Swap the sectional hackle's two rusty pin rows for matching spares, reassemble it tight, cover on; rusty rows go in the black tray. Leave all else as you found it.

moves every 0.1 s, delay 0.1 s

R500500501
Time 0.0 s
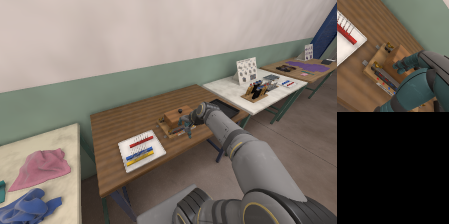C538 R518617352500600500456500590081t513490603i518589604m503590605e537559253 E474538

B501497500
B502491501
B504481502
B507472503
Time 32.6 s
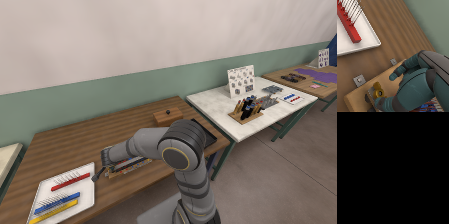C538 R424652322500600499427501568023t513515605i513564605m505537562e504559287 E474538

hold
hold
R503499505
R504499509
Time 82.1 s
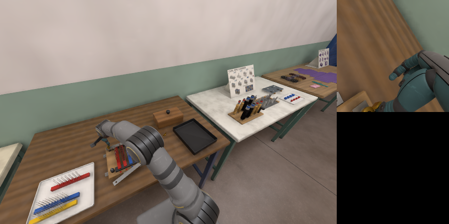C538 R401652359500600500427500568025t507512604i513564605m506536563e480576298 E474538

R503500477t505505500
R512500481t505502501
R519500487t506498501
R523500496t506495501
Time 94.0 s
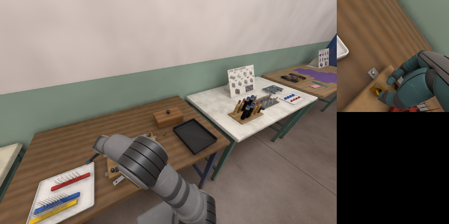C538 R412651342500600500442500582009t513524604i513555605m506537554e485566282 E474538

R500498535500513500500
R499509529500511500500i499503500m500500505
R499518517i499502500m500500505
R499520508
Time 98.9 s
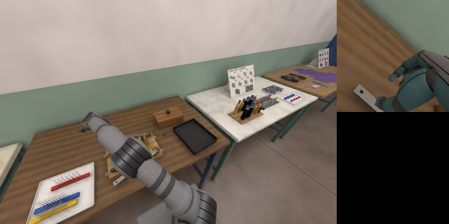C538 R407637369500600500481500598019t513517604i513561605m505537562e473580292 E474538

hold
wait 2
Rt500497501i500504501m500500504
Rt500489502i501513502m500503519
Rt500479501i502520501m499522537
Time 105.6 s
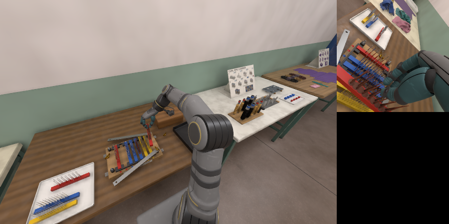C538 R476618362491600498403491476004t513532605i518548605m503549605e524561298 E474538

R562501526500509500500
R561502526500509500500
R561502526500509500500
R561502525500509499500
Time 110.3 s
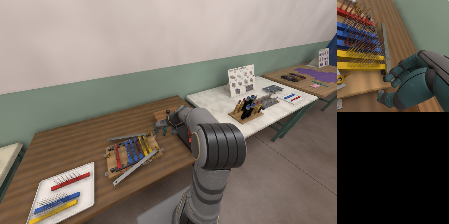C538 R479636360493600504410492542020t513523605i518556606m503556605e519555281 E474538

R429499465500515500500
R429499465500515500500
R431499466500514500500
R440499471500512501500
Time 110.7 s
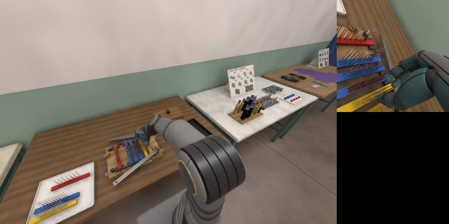C538 R455636347494600505418492557021t513523605i518556606m503556605e514555272 E474538

R451499476500510501500
R459499481500508501500
R462498483500507501500e493500507
R467498486500506501500e491500505
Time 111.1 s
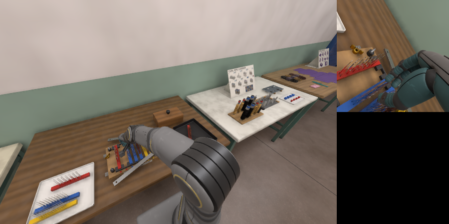C538 R439636339495600506425492565021t513523605i518556606m503556605e512555272 E474538

R472498488500506501500e485501497
R476499488499505501500e480503489
R477500489499505501500e477505485
R477500489499504500500
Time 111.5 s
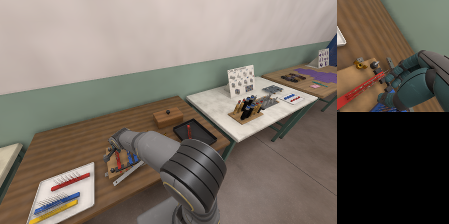C538 R430636335494600507429491570021t513523605i518556606m503556605e506556269 E474538

R476500489500504500500
R464499483500507500500
R449498475500511501500
R435498468500513500500
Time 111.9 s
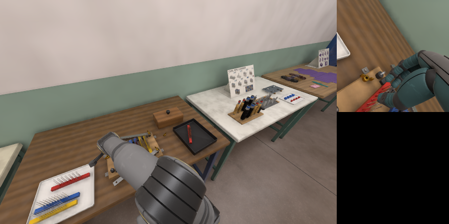C538 R418635330495600507435492576021t513523605i518556606m503556605e494560261 E474538

R429499465500514500500
R428500465500514500500
R428500465500514501500
R433500468500513501500
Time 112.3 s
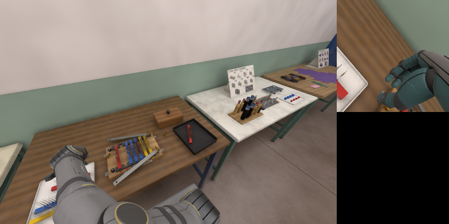C538 R394635318497600507449492586021t513523605i518556606m503556605e475577249 E474538

R440501470500512501500
R457510478500509501500
R475519487
R490519495
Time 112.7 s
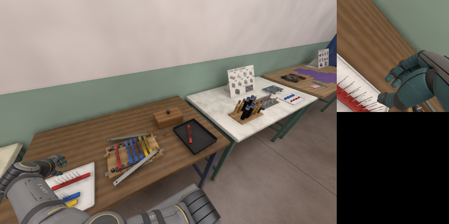C538 R377638309498600508460492591021t513523605i518556606m503556605e464591251 E474538

hold
hold
hold
hold
hold
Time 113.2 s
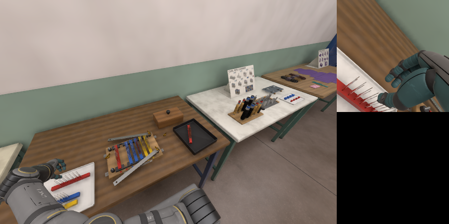C538 R376641309497600508460491591021t513523605i518556606m503556605e463593251 E474538

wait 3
R501509502500498500500
R502518502500496500500
R502524501
R502521501
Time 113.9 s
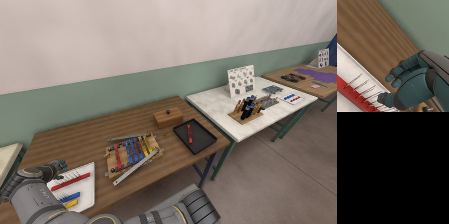C538 R377645309497600508457491590021t513523605i518556606m503556605e463594250 E474538

R501514501
hold
hold
hold
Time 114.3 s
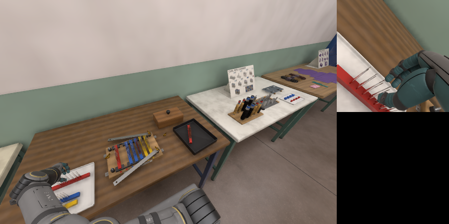C538 R377649309497600508457491590021t513523605i518556606m503556605e463595249 E474538

Rt500505500i500496500m500498501
Rt500507500i500494500m500496501
Rt500507500i500494500m500495500
Rt500506500i500493500m500494500
Rt500506500i500493500m500494500
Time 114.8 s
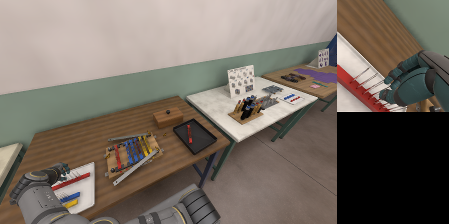C538 R377649309497600508457491590008t513530605i518550606m503551606e463595249 E474538

Rt500501500i500496500m500494500
Rt500501499i500499499m501493499
Rt501509497i499494497m501498498
Rt501515495i499491497m501498498
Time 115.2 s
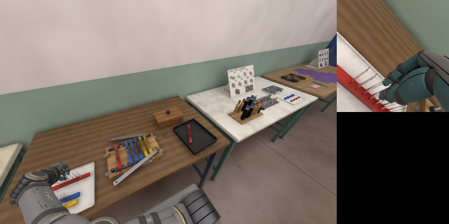C538 R377649309497600508457491590006t513529605i518547606m504547606e463595249 E474538

Rt502520493i499489496m500497497
R501498501t501518494e501496503
R501491501m500495498
R501481501t502516494
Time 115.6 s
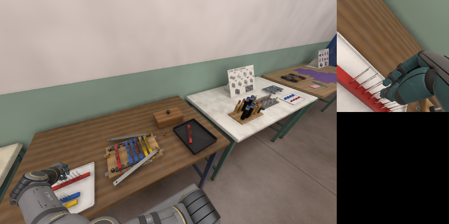C538 R377648309497600508457491590004t512531605i518547606m503548605e463594250 E474538

R501467500
R501456500
R501453501
R501458501
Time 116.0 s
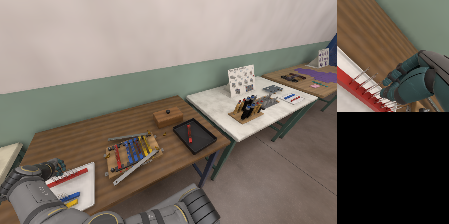C538 R377636309496600508457491590004t512531605i518547606m504548606e465589252 E474538

R501472501
hold
hold
hold
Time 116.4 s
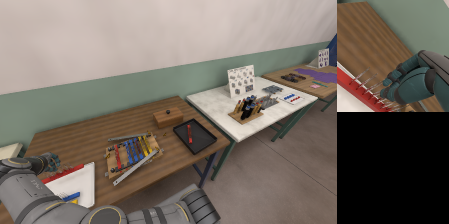C538 R377629309497600508457491590004t512531605i518547606m504548606e465588253 E474538

hold
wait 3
R500500500
hold
hold
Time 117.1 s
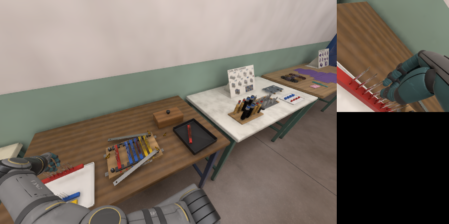C538 R377629309497600508457491590004t512531605i518547606m504548606e465588253 E474538

R501499501
hold
Rt503516494
Ri499493497
hold
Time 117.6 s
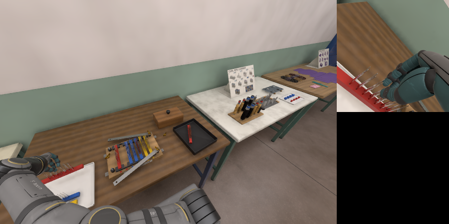C538 R377629309497600508457491590004t513531605i518547606m504548606e465588253 E474538

hold
Ri500491497
Rt501515494
hold
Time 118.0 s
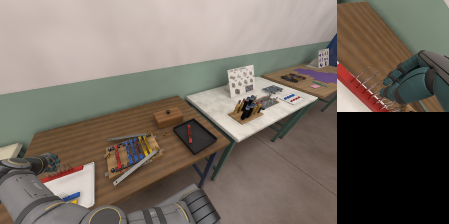C538 R377629309497600508457491590004t514532605i519548606m504548606e465588253 E474538

hold
hold
hold
R512488508
R524478516
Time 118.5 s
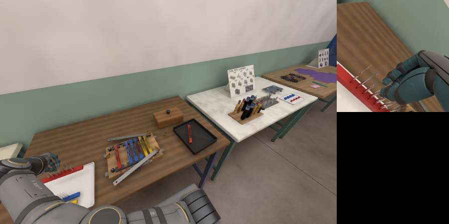C538 R377629309497600508457491590004t514532605i519548606m504549606e466587253 E474538

R533471521
R534474521499499500500
R528481518500494500500
R523489515500488500500
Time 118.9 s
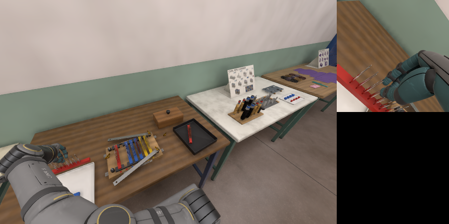C538 R388620316496600507455492589004t514532605i519548606m504549606e473578252 E474538

R521495513500482500500
R521498513500479500500
R522499514500477500500
R523499515500476500500
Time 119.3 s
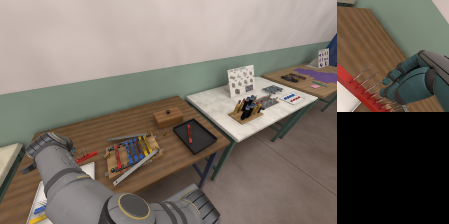C538 R395619320494600507436491576004t514532605i519548606m504549606e482568256 E474538

R524499516500476500500
R524499515500476501500
R524499515500476501500
R524499515500476501500
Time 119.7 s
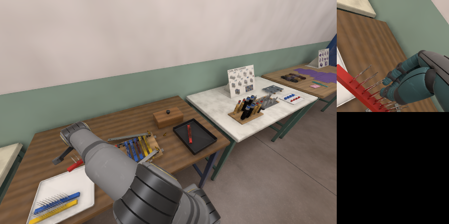C538 R403619325492600505417491555004t514532605i519548606m504549606e493560266 E474538

R525498516500476500500e518492522
R524498516500476500500e510496515
R524498515500476500500e503499510
R524499516500476501500e497501509
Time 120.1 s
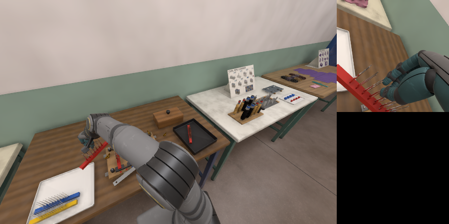C538 R411619330491600502405490530004t514532605i519548606m504549606e498558273 E474538

R524499516500475501500e492503508
R524499516500475501500e489505510
R523499515500475501500
R524500516500476500500
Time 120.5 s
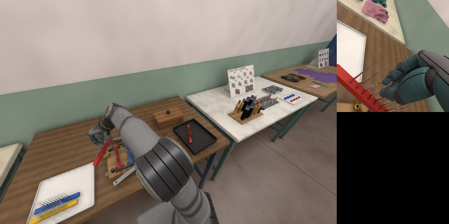C538 R419619335489599500401489501004t514532605i519548606m504549606e495560276 E474538

R524500516500476500500e482510516
R523500516500476500500e481512518
R521500514500476501500e481514519
R519502513500477501500e481516520
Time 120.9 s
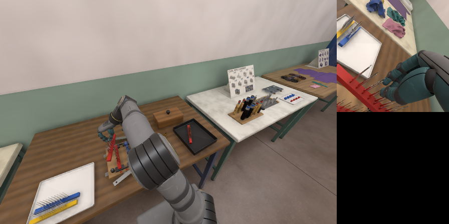C538 R426619340489599497405489472004t514532605i519548606m504549606e489563282 E474538

R518506511500481501500e483515518
R516513510500485500500e483515514
R511525507500491500500e484514509
R507536504e485513506
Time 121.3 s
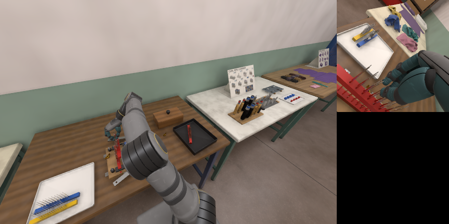C538 R432623344489599495412488454004t514532605i519548606m504549606e483569287 E474538

R503539501
R502536501
R501529501
R501524501
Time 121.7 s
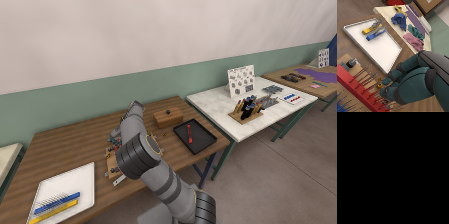C538 R432636344490599495412488453004t514532605i519548606m504549606e479572289 E474538

R501515500
hold
hold
hold
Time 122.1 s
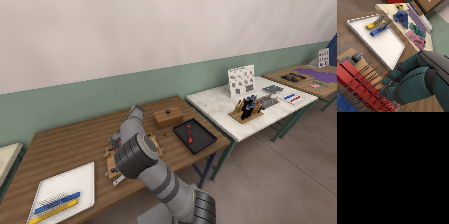C538 R432640344490599495412488453004t514532605i519548606m504549606e478573289 E474538

R500502500500500501500
R499504500500500502500
R499505500
R500503500501500501500
R501502500
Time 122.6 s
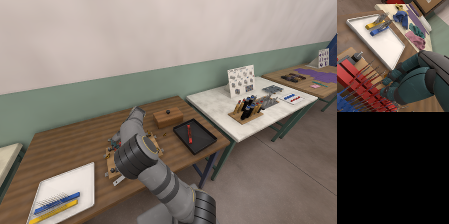C538 R432642344488599495412487453004t514532605i519548606m504549606e478574289 E474538

R501501500
R501501500
R501501500
R501501500
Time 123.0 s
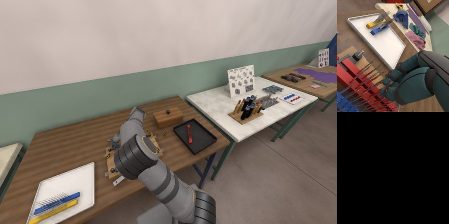C538 R432642343488599496412487453004t514532605i519548606m504549606e478573289 E474538

R501501500
R500501501499500500500
R500502501
R500502502
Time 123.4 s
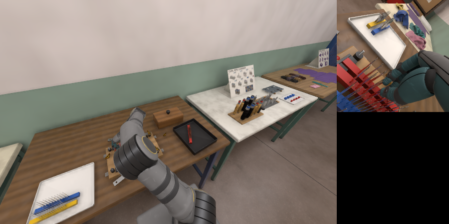C538 R432643344488599495412487453004t514532605i519548606m504549606e477574289 E474538

R501503502499500500500
Re495505501
hold
hold
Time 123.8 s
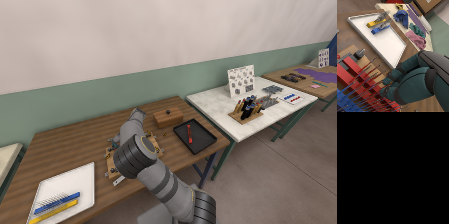C538 R432644344488599494412487453004t514532605i519548606m504549606e476575290 E474538

R500499500
hold
Rt501511496i499494498m500496498
R501500500t500504499i500498500m500499500
Rt500499500i500501500m500501500
R501492501t500499500i500501500m500501500
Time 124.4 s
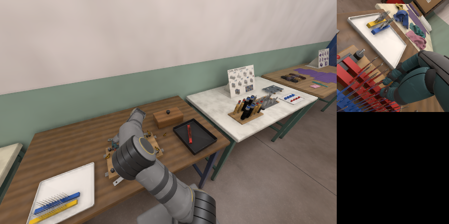C538 R432644344488599494412487454006t513531605i519549607m503549606e476575290 E474538

R501481501t500498500i500502500m500502500
R501464501t500498500i500502500m500503500
R500451500t500495499i500506499m500505499
R500446500i499504499m500503499
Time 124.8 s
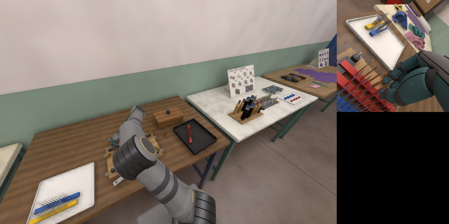C538 R432637344488599494412487453010t513529605i519551607m503552606e478572288 E474538

R501450500
R502466501i499500500
hold
hold
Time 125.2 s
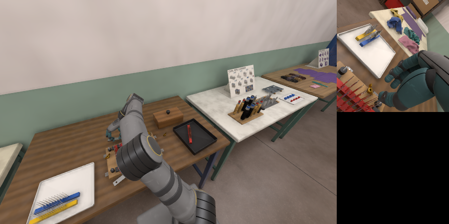C538 R432621344488599495412487453017t513525604i518555606m503554605e481570287 E474538

Rt499500501
hold
R500500500
R500497500
R500491498502500500500
